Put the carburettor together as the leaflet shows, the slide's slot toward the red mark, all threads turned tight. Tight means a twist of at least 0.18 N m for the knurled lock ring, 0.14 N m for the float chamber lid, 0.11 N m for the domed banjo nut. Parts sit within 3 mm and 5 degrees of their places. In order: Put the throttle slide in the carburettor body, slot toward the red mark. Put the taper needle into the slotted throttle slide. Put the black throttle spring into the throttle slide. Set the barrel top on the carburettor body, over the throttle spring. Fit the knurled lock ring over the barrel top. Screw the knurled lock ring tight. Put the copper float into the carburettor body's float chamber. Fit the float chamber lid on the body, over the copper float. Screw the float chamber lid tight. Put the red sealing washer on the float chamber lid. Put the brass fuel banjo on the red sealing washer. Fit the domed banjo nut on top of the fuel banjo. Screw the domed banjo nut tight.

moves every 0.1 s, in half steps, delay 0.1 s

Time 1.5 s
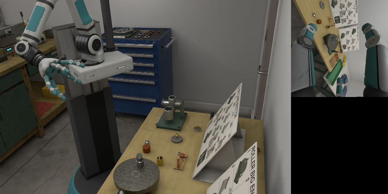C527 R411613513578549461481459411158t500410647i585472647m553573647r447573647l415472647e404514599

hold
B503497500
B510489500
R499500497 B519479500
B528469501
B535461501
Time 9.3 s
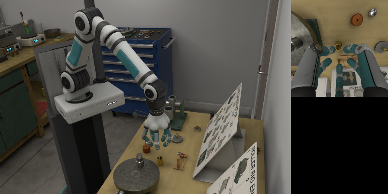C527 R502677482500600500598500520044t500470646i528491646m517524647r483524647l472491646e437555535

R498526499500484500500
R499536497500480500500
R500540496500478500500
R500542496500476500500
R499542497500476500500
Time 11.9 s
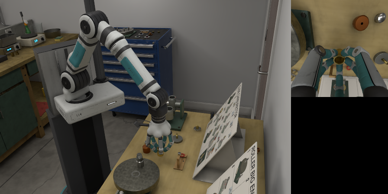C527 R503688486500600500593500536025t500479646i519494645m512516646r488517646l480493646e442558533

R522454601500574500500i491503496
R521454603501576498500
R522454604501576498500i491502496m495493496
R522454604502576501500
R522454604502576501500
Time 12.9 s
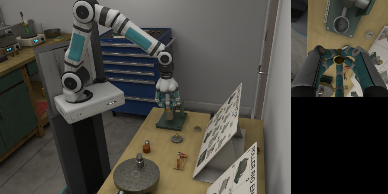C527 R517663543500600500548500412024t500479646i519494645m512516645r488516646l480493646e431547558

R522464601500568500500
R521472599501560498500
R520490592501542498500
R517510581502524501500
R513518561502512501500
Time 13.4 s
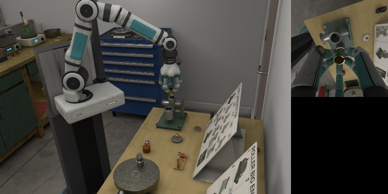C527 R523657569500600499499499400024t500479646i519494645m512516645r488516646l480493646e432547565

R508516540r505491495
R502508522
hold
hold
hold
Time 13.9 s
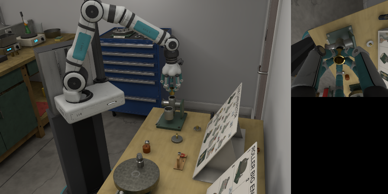C527 R525660577499600500495500400024t500479646i519494645m512516645r488516646l480493646e436549567

hold
R499508497500504500500
R498516495500506500500
R498512495
R497502496500502500500
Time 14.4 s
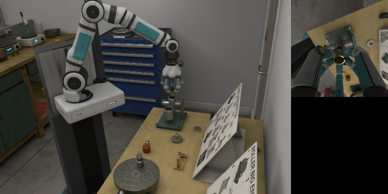C527 R526662576499600500493500400024t500479646i519494645m512516645r488516646l480493646e437550567

Rt500508496i491502495m495494497r505491495l511503495
R497498501
hold
R497504501
R498510499500502500500
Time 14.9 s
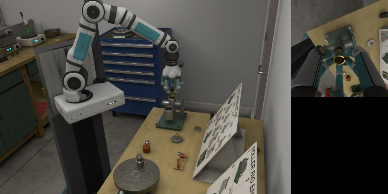C527 R526662576499600500492500400024t500480646i519494645m512516646r488516646l480493646e437550567

R498516499
R498518499
R497520501
R496520500
R496514498
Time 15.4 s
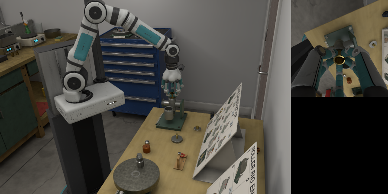C527 R526668576499600500491500400024t500480646i519494645m512516646r488516646l480493646e439551567

R498504499
hold
hold
Rt500504499i495501498m497497499r502495498l505502498
Rt500499500i499500500m500499500r500499500l501500500
Ri501500500m500501500r500501500l499500500
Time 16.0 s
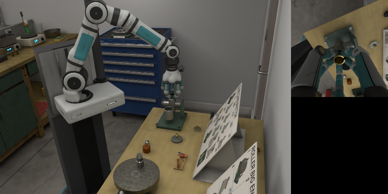C527 R526669576499600500491500400025t500479646i519494645m512516646r488516646l480493646e440551568

Rm501501500r500501500
Rt500500499i501500499r500501499l499500499
Rt500499500m501501500r499501500
Rt500497500i503499500m502503500r498502500l497499500
Ri502499500r498502500
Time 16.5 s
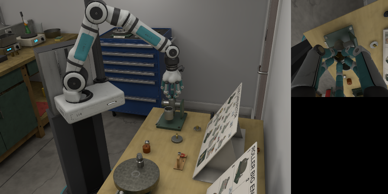C527 R526669576499600500491500400028t500478646i520493645m513517646r487518646l478493646e440551568

Rm502503500r498502500
Rt500499500i502499501m502502500r499502500
R498488499t500499500i503499501m501502500l499500500
R498468499501500498500
R496454487500500491500t500499501
R493456461498504478500t500499501i501500501
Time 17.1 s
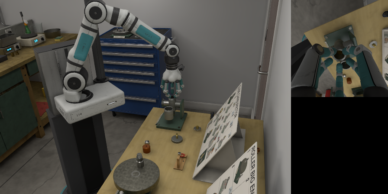C527 R526666576500600500491500400036t500474646i524492646m515521646r485521646l475492646e439550567

R494472434495506466500r499501500
R492494415494508456500
R491512401494508452500
R492518390494508452500
R493520384493510461500
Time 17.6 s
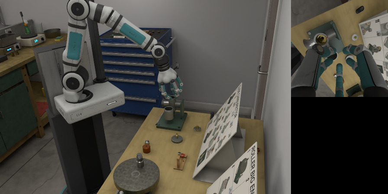C527 R525662558531595496486500401037t500473647i525492647m515521646r484522646l475492646e422544563

R494520377494512477500
R496522374494512490500
R498522375492512498500
R498520375492514503500
R496520374491514504500
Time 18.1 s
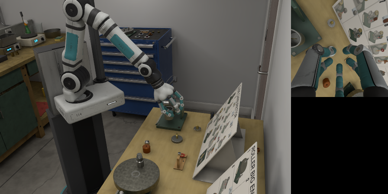C527 R525667525548587487476498403038t500473647i525492647m515521646r484522646l475492646e422545557

R496520374494512508500
R497522376496512512500
R498522386505512521500
R500524405515508532500
R500522426522506541500
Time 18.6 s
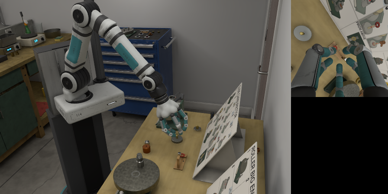C527 R524673493537591480466493406038t500473647i525492647m515521646r484522646l475492646e434550545

R502522445523504543500
R501516460521502538500
R499510472517502529500
R497504485510502516500
R497502494
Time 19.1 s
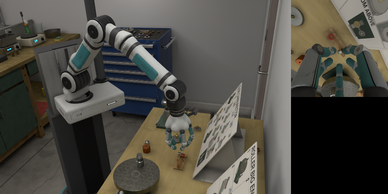C527 R524679479503600498464499407038t500473647i525492647m515521646r484522646l475492646e450564530

R497498501502500501500
hold
hold
R497520501t500504500i497501500m499498501r502498501l502501501
R496540500t500502499i498501499m500499500r501499500l501500500
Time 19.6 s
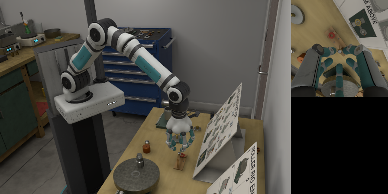C527 R524679478500600500464500407038t500473647i525492647m515521646r484522646l475492646e451566529

R496546500t500505498i493502497m496495498r504495498l506502498
R497536501t500501500i498501500m498498500r501498500l502501500
R497520501t500501500i498501500m498498499r502498499l503501499
Rt500504499i495501498m497496498r503495498l505502498
Rt500499500i501500500m501500500r500501500l500499500
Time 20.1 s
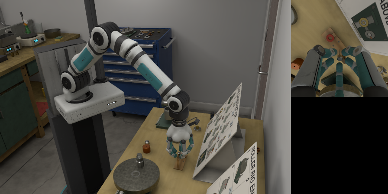C527 R524689478500600500464500407030t500477646i521493646m513518646r486519646l478493646e454569527

Rt500499501i502499501m501501501r499501501l498499501
Rt500499501i502499502r499502502l498499502
Rt500504501i498501501m498498501r502498501l502501501
Rt500505500i496501500r502497500l504501500
Rt500505500i495502500m497497500r503496500l505502500
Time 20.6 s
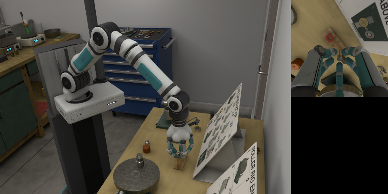C527 R524689478500600500464500407029t500478647i521493646m513518646r487519646l479493646e454569527

Rt500505500i495502500m497496500r503496500l505502500
Rt500505500i496501500m497496500r503496500l505502500
Rt500505500i495502500m497496500r503496500l505502500
Rt500505500i495502500m497495500r503495500l505502500
Ri495502500m496495500r504495500l505501500
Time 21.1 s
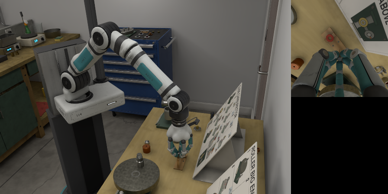C527 R524688478500600500464500407015t500486647i514495647m510513647r490513647l486496647e454569527

Rt500502498i497501498m497497497r503497497l504501498
Rt500505496i493502495m494493494r506493494l508502495
hold
Rr506494495
Rm493494496
